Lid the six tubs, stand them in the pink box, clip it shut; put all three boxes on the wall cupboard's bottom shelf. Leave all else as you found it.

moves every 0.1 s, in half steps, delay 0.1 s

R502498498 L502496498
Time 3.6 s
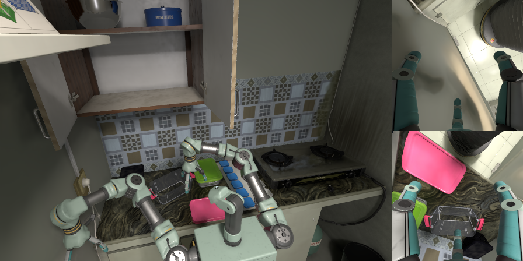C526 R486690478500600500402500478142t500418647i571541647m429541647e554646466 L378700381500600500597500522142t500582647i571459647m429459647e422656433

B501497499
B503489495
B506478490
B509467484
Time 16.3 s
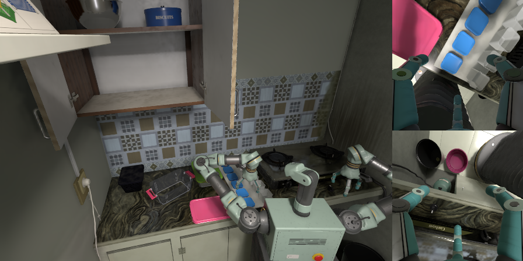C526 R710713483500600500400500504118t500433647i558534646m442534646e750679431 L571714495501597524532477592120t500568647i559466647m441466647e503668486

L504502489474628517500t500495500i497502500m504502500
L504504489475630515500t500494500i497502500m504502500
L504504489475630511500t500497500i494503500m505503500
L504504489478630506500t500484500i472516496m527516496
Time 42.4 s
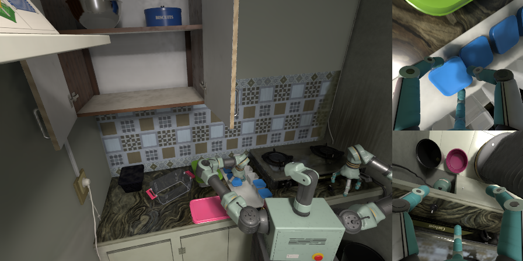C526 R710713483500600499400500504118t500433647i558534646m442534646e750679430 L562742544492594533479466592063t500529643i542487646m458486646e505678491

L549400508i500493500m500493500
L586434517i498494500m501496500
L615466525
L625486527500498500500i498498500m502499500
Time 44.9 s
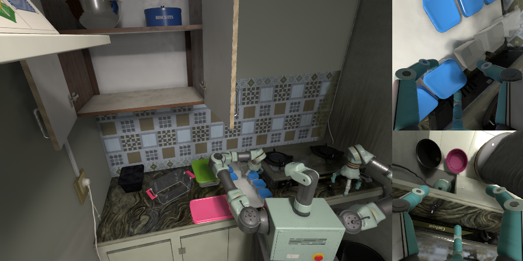C526 R711713483500600500400500504118t500433647i558534646m442534646e750679430 L591729549499588547476454585083t500549647i543476646m457475646e524672499

L504498509
L506500509496500501500
L506506509488500508500
L506510509481500513500m506502500
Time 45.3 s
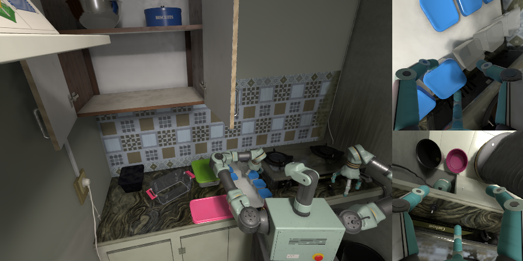C526 R710713483500600500400500504118t500433647i558534646m442534646e750679430 L591729550499588547476454586083t500549647i543476646m457475647e525672500

L504514511475500515500i493500500
L505514507477500514500t500509500i501496501m498497501
L501510504i503495501m497496501
L500506500i504495500m496496500
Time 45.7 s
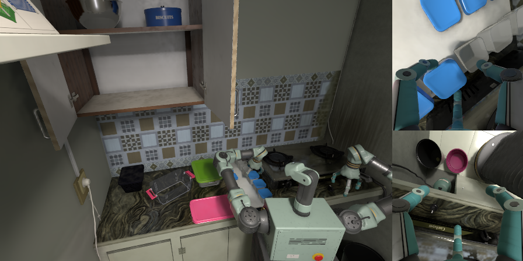C526 R711713483500600500400500504118t500433647i558534646m442534646e750679430 L592731551493593537479463590085t500551647i544474647m456475647e532672501

Lt500502500i504497500m496497500
Li504500499m496499499
hold
hold
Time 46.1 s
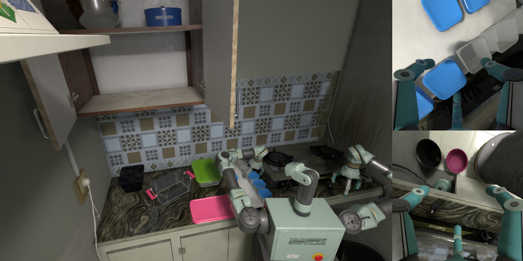C526 R710713483500600500400500504118t500433647i558534646m442534646e750679430 L592732552491594534480465592098t500557647i548470647m452471647e534672502

hold
L498496498
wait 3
L496460497
L493428496500506502500
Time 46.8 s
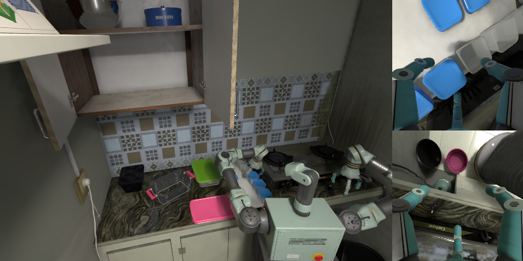C526 R710713483500600500400500504118t500433647i558534646m442534646e750679430 L593732552491594534480465592099t500557647i549471647m451471647e534671502

L485420491497536514500
L475440481495572526500
L466468475493604537500
L461488472490622543500
